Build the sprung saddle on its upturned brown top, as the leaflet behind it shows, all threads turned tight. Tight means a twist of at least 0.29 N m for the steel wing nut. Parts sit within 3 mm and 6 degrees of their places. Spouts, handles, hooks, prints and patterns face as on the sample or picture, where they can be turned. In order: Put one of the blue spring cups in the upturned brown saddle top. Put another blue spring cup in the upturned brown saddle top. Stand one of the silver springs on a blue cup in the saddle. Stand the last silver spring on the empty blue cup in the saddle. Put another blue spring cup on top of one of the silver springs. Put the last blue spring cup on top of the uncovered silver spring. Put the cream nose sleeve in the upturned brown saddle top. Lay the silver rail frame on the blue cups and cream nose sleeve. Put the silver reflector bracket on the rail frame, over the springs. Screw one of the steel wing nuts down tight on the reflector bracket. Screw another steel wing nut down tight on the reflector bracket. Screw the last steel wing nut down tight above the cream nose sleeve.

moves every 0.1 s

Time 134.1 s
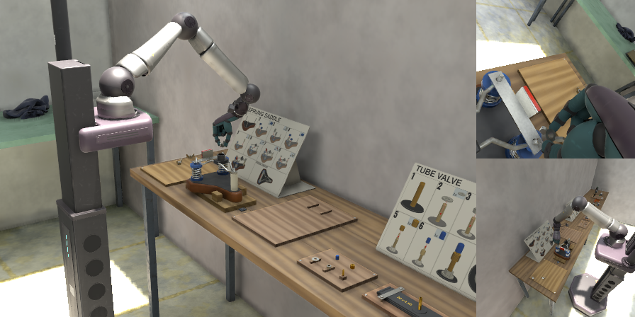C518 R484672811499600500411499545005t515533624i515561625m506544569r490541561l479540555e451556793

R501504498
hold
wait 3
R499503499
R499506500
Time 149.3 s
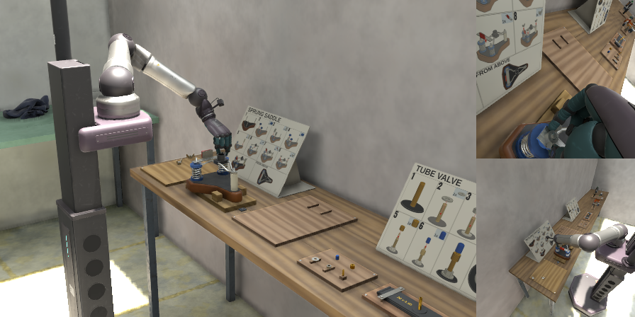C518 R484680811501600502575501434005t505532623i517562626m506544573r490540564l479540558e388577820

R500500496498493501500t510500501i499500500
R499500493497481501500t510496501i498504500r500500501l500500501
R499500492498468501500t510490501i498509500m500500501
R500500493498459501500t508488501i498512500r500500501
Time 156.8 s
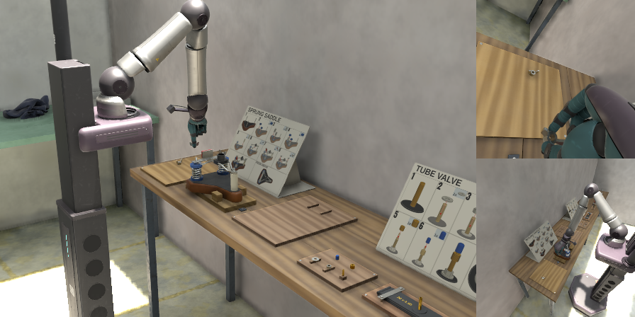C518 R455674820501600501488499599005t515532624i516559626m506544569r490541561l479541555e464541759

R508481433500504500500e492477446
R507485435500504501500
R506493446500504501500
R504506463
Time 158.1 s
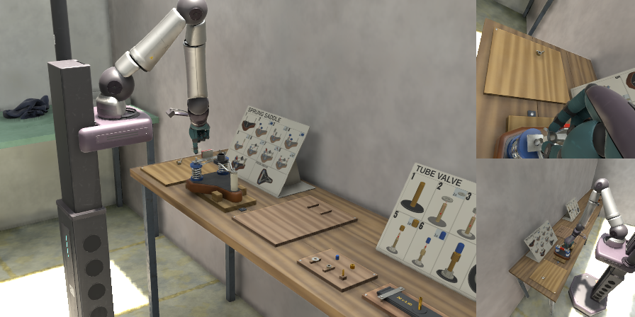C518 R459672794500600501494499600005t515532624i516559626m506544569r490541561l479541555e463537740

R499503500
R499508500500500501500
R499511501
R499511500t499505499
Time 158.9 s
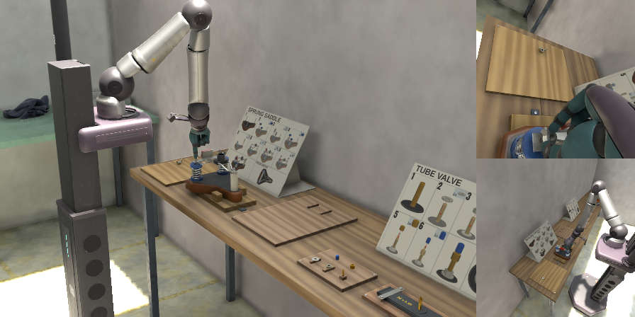C518 R459677794499600501494499600005t516532625i516559626m506544568r490541561l479541555e467541742

R499507499
R499506499
hold
hold
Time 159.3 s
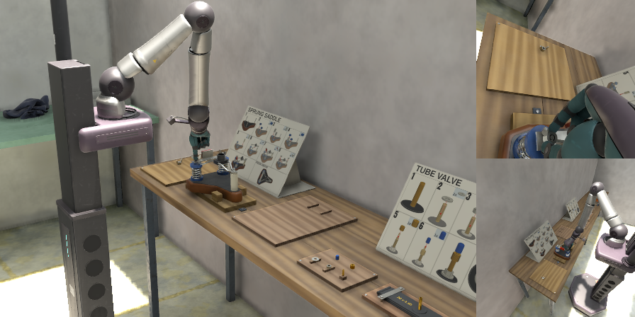C518 R458679794499600501494499600005t515532625i516559626m506544568r490541561l479541555e469543743

hold
hold
hold
R499500500
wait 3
R500498500499500499500t500502499i500498499
R501496500t500501500i500501500
R505495498t500498500i500502500
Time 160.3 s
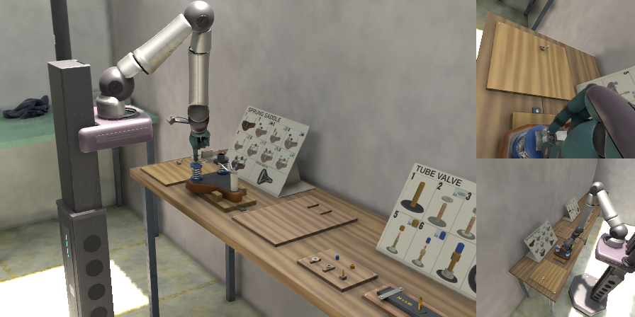C518 R459679794500600500494500600006t515531625i516559625m506544568r490541561l479541555e468543743

R509495495501500500500t500496500i500504500
R512498488507500500500t500490500i499512500m500500502r500500501l500500501
R511501482513500501500t500489500i499514500r500500502l500500502
R508504478518500501500t500493500m500500502
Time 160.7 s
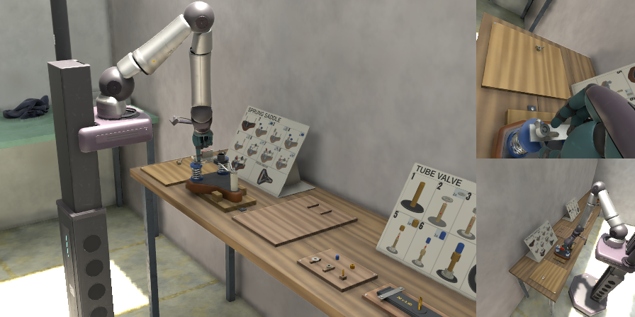C518 R462678792500600506494494600020t515522625i515570626m506544570r490541562l478541556e469544737

R506505478520500501500i500504500m500500502r500500502l500500502
R502505479520500501500m500500502r500500502
R499505480518500501500m500500503r500500502
R495504483513500501500r500500502l500499501
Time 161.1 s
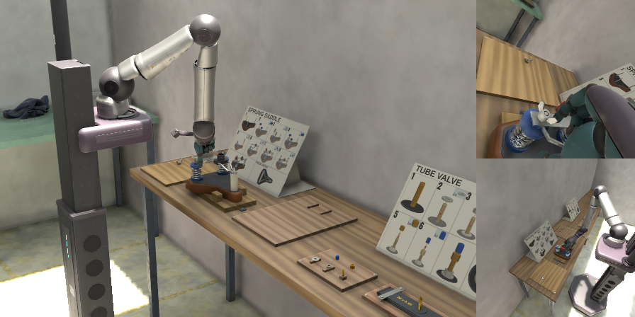C518 R464680787498597526494474596026t515519625i515576626m506544572r490541564l478541558e475553724

R492502487
R489501492i500496499m500500501
R486500496l501500501
R485500499
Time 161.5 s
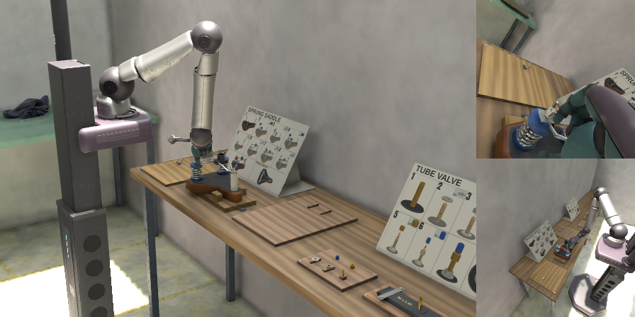C518 R461680783498594534494466594025t515519625i514575625m506544574r490541566l478540559e476557719

R485499502i501497500l501499501
R486500505
R487500508i501499500
R490500511
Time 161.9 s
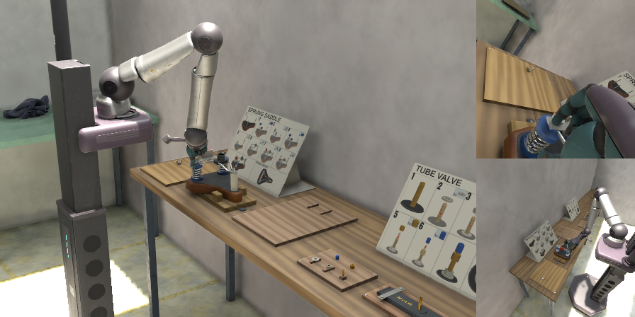C518 R456680784498594534494466594023t515519625i515571625m506544574r490541566l479539560e476558719

R493499513i500502501e503505502
R496499513
R499500513i500503501
R503500511i500504500
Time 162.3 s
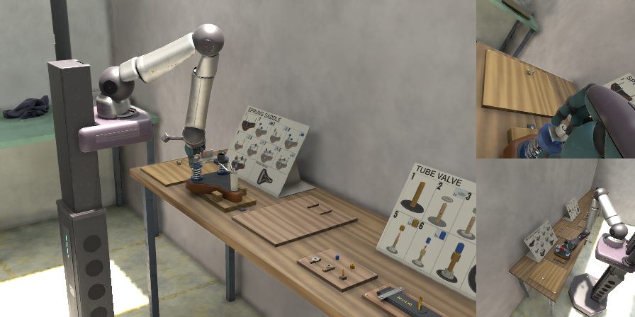C518 R455680788497594534494466594023t515519625i516571626m506544574r490541566l479539560e477559720

R507500510
R510499507i499504500
R512499504
R512499500
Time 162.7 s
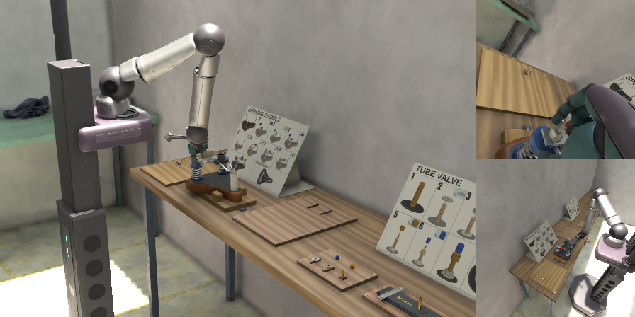C518 R458680791497594534494466594025t515519625i516574625m506544574r490541566l479539560e477559722

R513500497i499503500
R512500493
R511500490
R508500488i499500500
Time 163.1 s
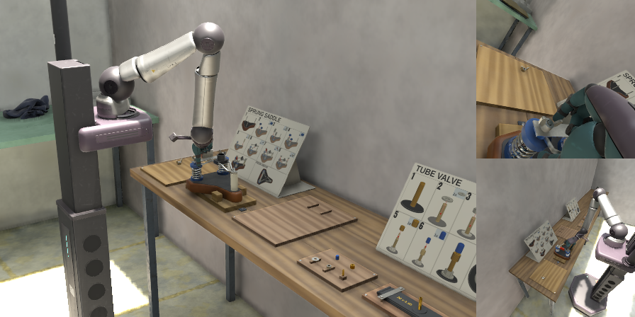C518 R462681790497594534494466594026t515519625i515577626m506544574r490541566l479539560e477558722

R505500487i499498500
R502500487
R499500486i500496500
R495499488
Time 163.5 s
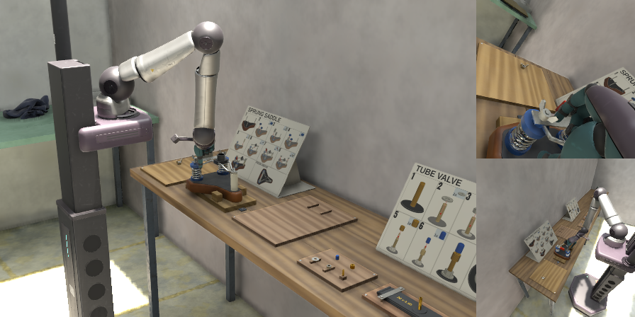C518 R464681785498594534494466594027t515519625i514578626m506544574r490541566l479539560e476557720

R491499490i501495499
R488499493i501495499
R487500495i501495499
R486500498
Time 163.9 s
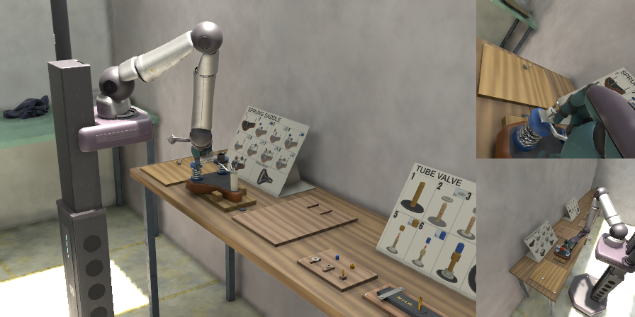C518 R461681783498594534494466594025t515519625i515574625m506544574r490541566l479539560e476557718

R485500502
R486500506
R487500509
R490500511e502505500
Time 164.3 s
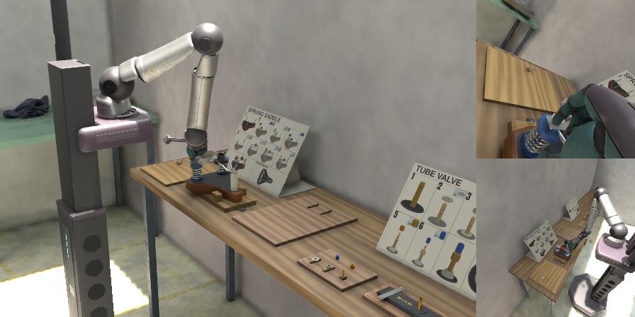C518 R457681784498594534494466594023t515519625i515571625m506544574r490541566l479539560e476558718

R493499512i501501501
R497499513i500502501
R499499513i500503501
R503500512i500504501
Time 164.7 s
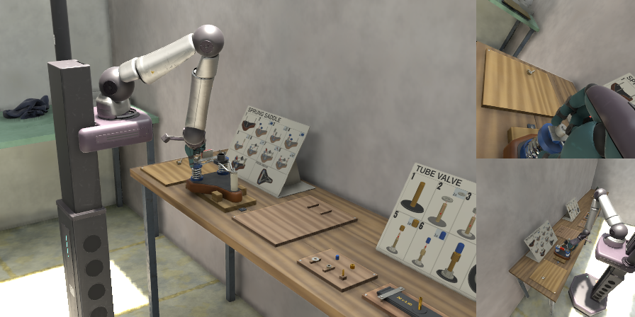C518 R455681788497594534494466594023t515519625i516571625m506544574r490541566l479539560e477559719

R506500510i500505501
R510500507i499504500
R512500504
R513500500i499503500
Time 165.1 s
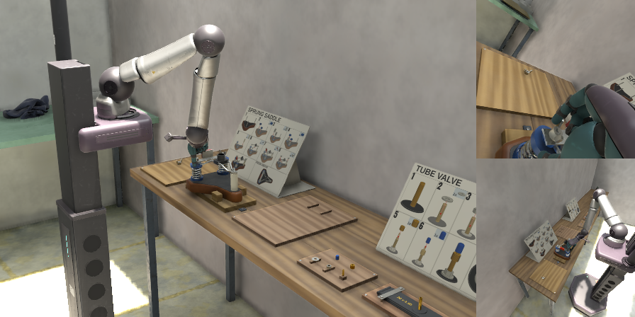C518 R458681791497594534494466594024t515519625i516573626m506544574r490541566l479539560e477559721

R513499496i499503500
R512499493
R510499490
R508500488
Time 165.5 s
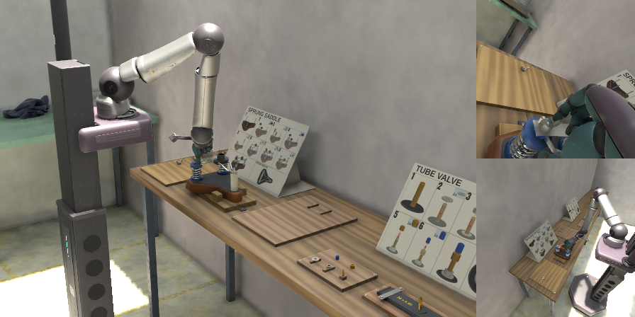C518 R462681790497594534494466594026t515519625i515577626m506544574r490541566l479539560e477558721

R505500487i499499500
R502500486i500497500
R498500487
R495500488i500495499
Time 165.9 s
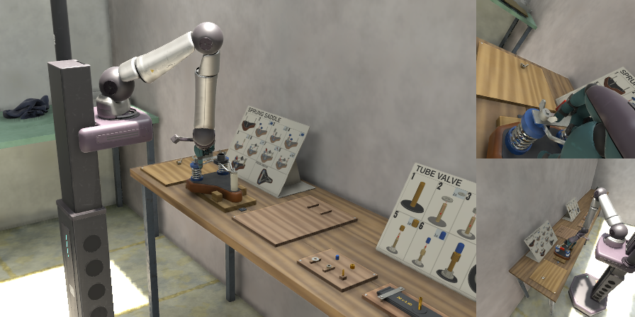C518 R464681785498594534494466594027t515519625i515578626m506544574r490541566l479539560e476558719

R492500490i500495499
R489499492i500495499
R487499495
R486499499i501496500
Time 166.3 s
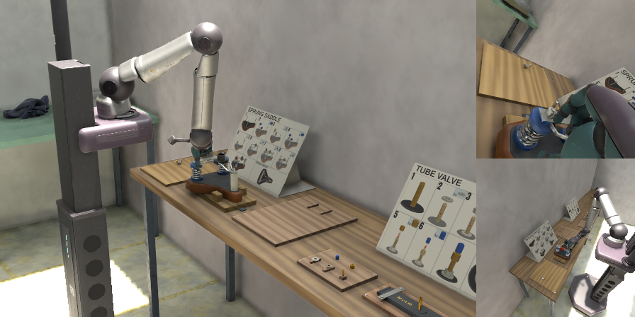C518 R461681783498594534494466594025t515519625i514575625m506544574r490541566l479539560e476557717

R485500502
R486500506e502505496
R487500509
R489500511i501500500
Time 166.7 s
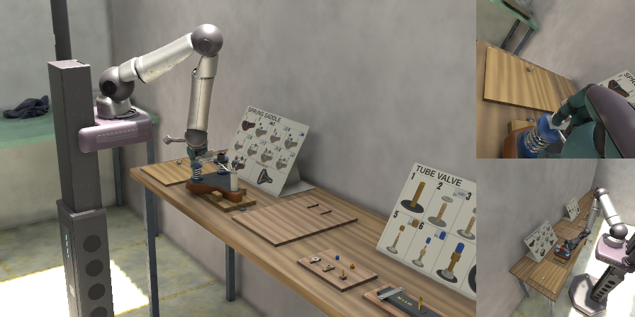C518 R457681784498594534494466594023t515519625i515571625m506544574r490541566l479539560e476559716

R492500512i501502501
R496499513
R500499513499500500500i500503501
R504498512494500499500i499504500
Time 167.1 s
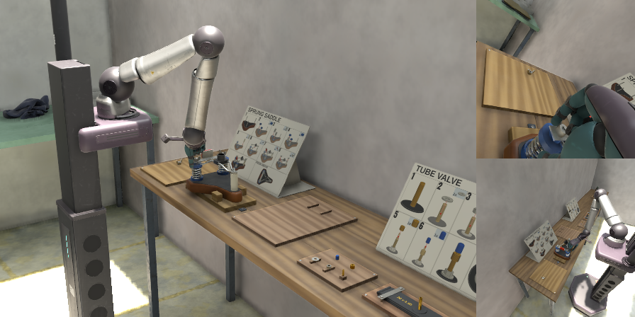C518 R455681788497594534494466594023t515519625i516571626m506544574r490541566l479539560e477560718

R507497511489500499500i499504500
R509495509484500499500i499504500
R510494507481500499500i499504500
R512494504479500498500
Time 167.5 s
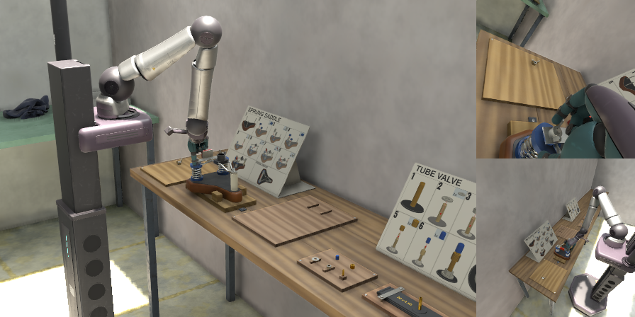C518 R458680791498598519494481598024t515519625i515574625m506544574r490541566l479539560e474552727

R512494502480499498500
R507496502486491498500i499502500e487481525
R501499504493481498500e491488532
R496501504498474499500i499500500e491492543
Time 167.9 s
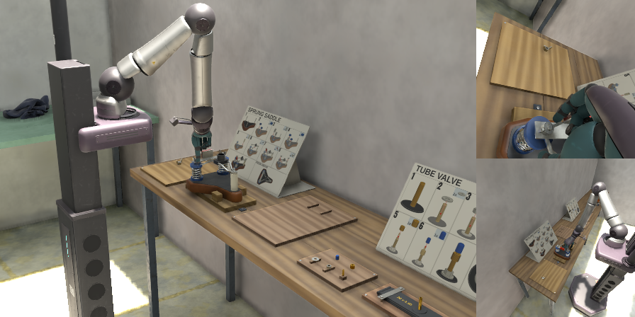C518 R461679792500600501485499599026t515519625i515576625m506544574r490541566l479539560e469544737

R494502503499479500500i500499500e493495538
Ri501498500e495497523
hold
R499499498500499500500
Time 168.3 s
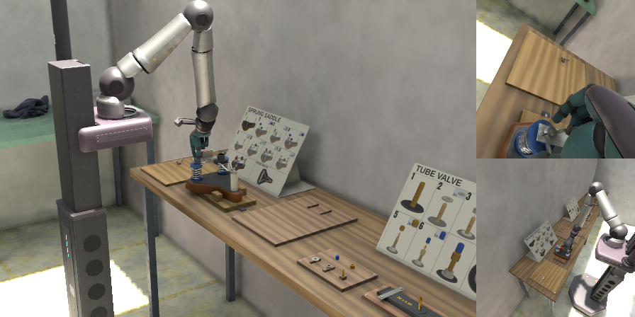C518 R459680793500600500467500594025t515519625i515575625m506544574r490541566l479539560e468543747

Ri500499500
hold
hold
R499500501501504500500t500511500i500490500
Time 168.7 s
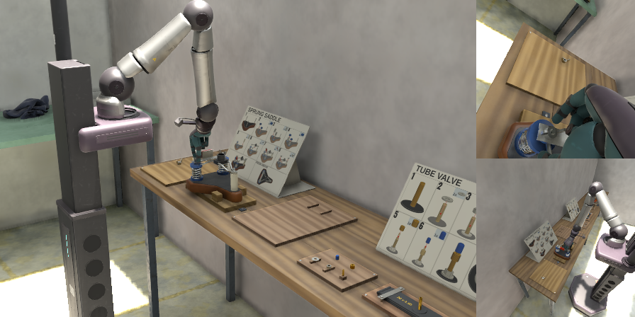C518 R459679792500600500467500594024t515520625i515574625m506544574r490541566l479539560e467543747

R499500501501508500500t500512500i500488500
R498501501500513500500t500503499i500498499
R498501501500516500500t500507498i500493498m500500499r500500499l500501499
R498501501500520500500t500510497i501490497m500500497r500500497l500500497
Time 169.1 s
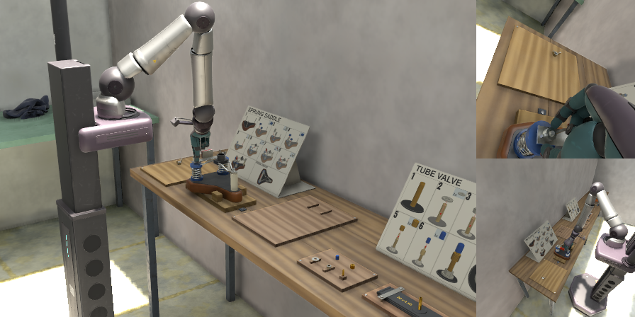C518 R459680793500600500481500598009t515530624i515564624m506544574r490541565l479539559e469544742

R497500502500524500500l501500497e500500505
R497500501500530500500m500500497r500500497l501500497e491494532
R498500502500536500500t501504499m500500497r500500497l501500497
R499501501500543500500t503505499m500500497
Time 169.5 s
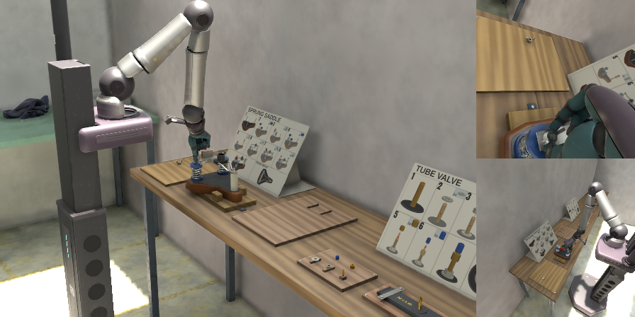C518 R459680794499600501517500599004t513533623i516561624m507544569r491540561l480539555e467543748

R500500500499548499500t504507499m500500497r500500497l500500498
R500501499499550499500t504508498m500500497l500500498
R500500499499551499500m500500497r499500497
R500501499499551499500t504507498m500500497l500501498
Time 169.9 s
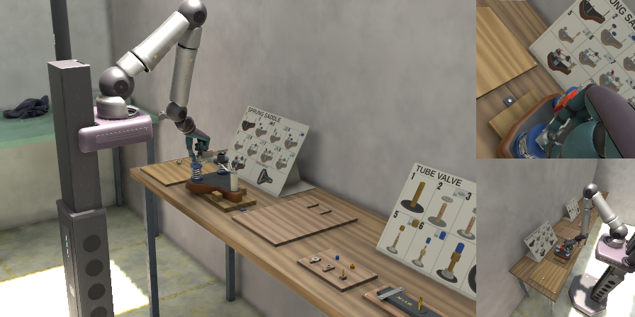C518 R459680794499600500568501574004t514534623i516561624m507544566r490540558l479539553e461543766

R500500499500551499500m500500497r500501498
R500500500500551499500m500501498
R499500500500552499500
R499500500500552499500m500501499r499501499l500501499
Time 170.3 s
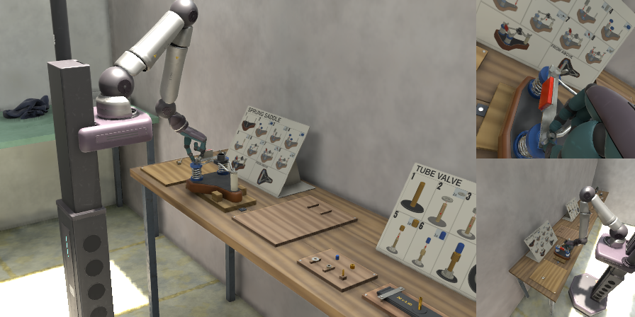C518 R459680794500600500597500523004t514534623i516561624m507545563r491541557l479540552e453543779

R499500500500552499500e481501523
R500500500500551500500
R500500500500551500500r500502499l500501500
R500500499500552500500
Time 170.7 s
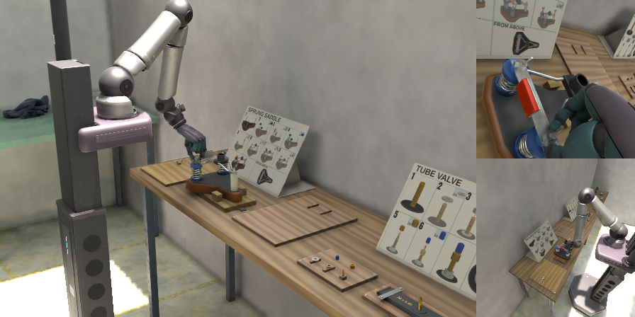C518 R459680794500600500594500465005t512533623i516561624m507545563r490543556l478542551e448543785

R499500499500552500500t507507498i500496499
R499500498500552500500
R499500498500552500500
R499500497500552500500t504506499i500494499
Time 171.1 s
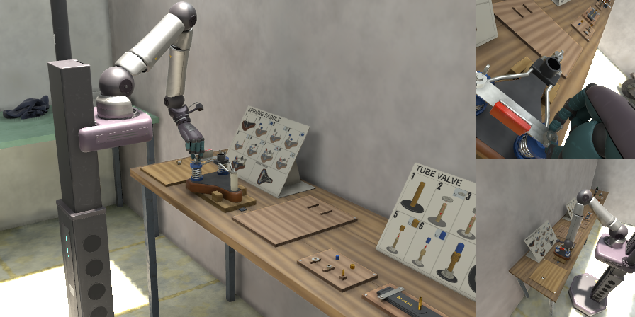C518 R459680794501600500558500418005t511533623i516561624m507545563r490543556l478542551e451546785

R498500497500551501500
R497500497500549501500
R496500497500547501500t507508499i500494498
R495500498500543501500
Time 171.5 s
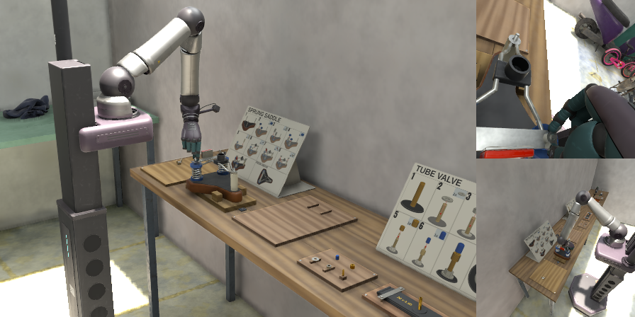C518 R459680794501600500505500400005t507533623i517559624m507545563r490543556l478542551e458550781

R495500498500540501500
R495500499500535501500
R495500499500530501500
R495500500500520501500
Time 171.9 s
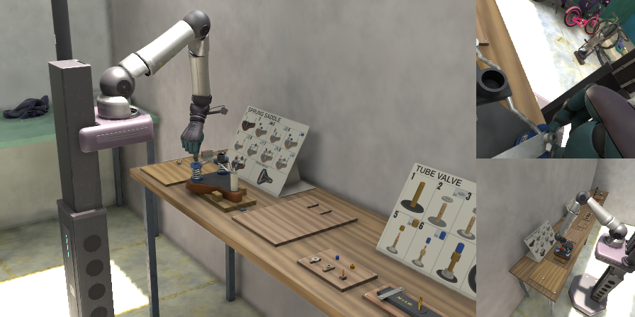C518 R459680793500600500467500405004t505533623i518558624m507545563r490543556l478542551e463553777

R494500500500511501500
hold
hold
hold
R499499500500500500500
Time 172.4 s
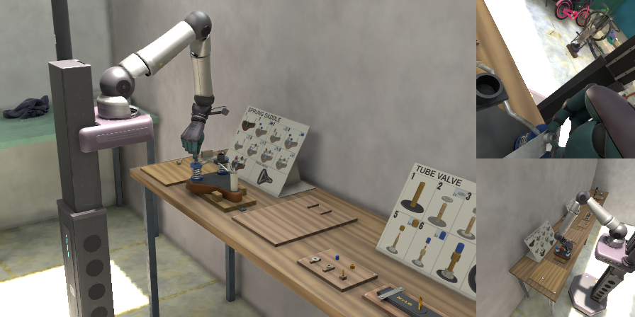C518 R459680793500600500462500407004t504533623i518558624m507545563r490543556l478542551e464553776

hold
hold
hold
R500500499500500500500
hold
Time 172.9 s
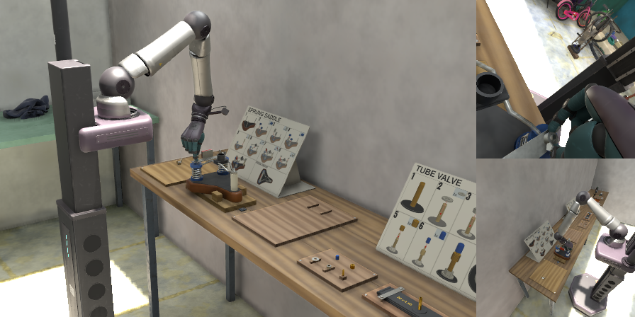C518 R460680794500600499463500407004t504533623i518559624m507545563r490543556l478542551e464553776

hold
R499499499
hold
R500500499500500500500
hold
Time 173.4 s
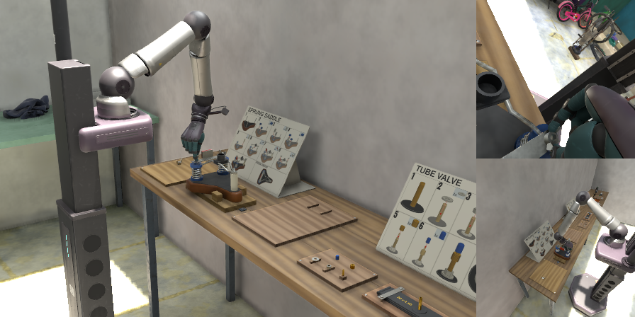C518 R460680794501600499465499407004t504533623i517559624m507545563r490543556l478542551e464553776

hold
hold
R497500499501493501500i500495499m500500501
R494500499501481501500t511500500i499502500m500499504r500498503l500499501
R493500499501467501500t510491501i498510501m500499506r500497508l501498506
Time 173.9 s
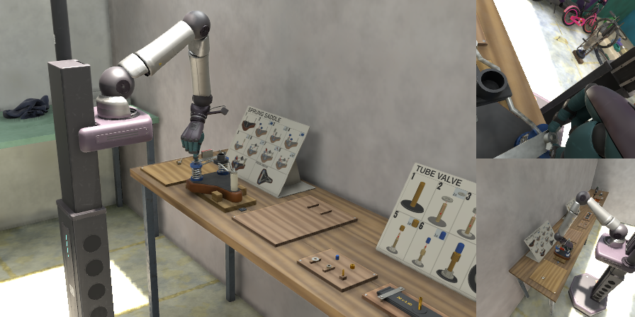C518 R459680794500600500472500404004t506533623i518559624m507545564r490543556l478542551e463553777

R494500499500458500500t509487501i498515501m499498508r500498506l501498505
R496499499500451500500t507487502i497516502m499500506
R497497499500445500500t505490501i497515501m500500506r500500502l500500502
R499492499500442500500t501497500i499504500m500500502r500500502
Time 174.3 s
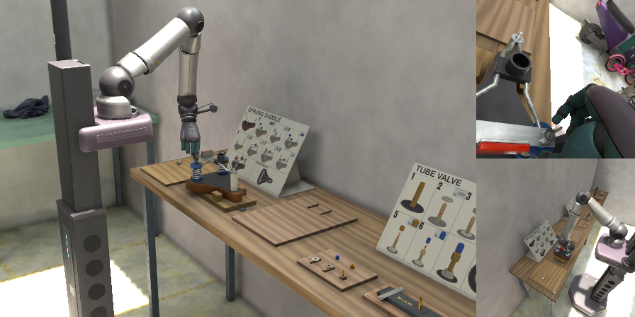C518 R458680794500600500517500402023t515520624i515574626m506544572r490541562l479540556e457550782

R500487499500441500500i500499500m500500502r500500502l500500502
R500481499500443500500t499501500r500500502l500500502
R499476501500447500500t499501500i500498500
R496478508500464500500
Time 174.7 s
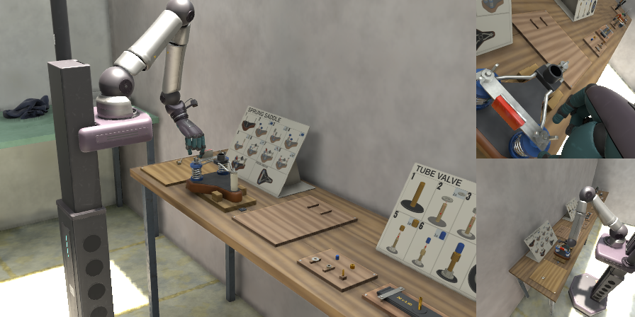C518 R458675794500600500580500440025t515519624i515575626m506544574r490541565l478540559e449541782

R493483518l501499501
R490492533501496500500i500499500
R486499546500502500500
R483505554500504500500
